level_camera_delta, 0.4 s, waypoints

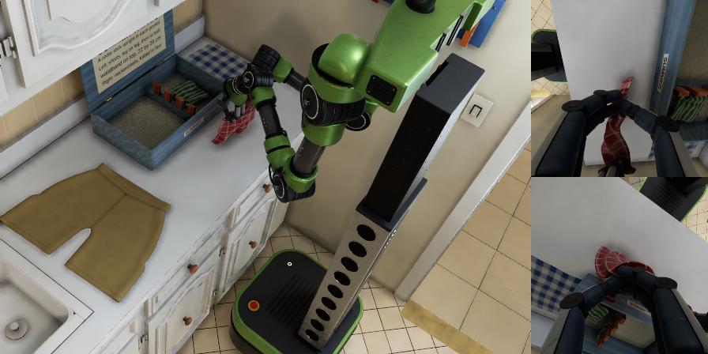R 173 1346 1490, 0 100 5, 3 5 -100, 0, tips 0 -4 142, 12 6 145, -12 6 145. L 84 1345 1364, -6 100 5, -78 -7 62, 0, tips 0 4 141, 12 -5 144, -12 -8 145. Base. Camera 1539, 12 77 63, 99 -15 0

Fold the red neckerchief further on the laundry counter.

R478463517501500499501t500513492i500486494m500487493 L476464515497504497500t500487494i500511495m500513493
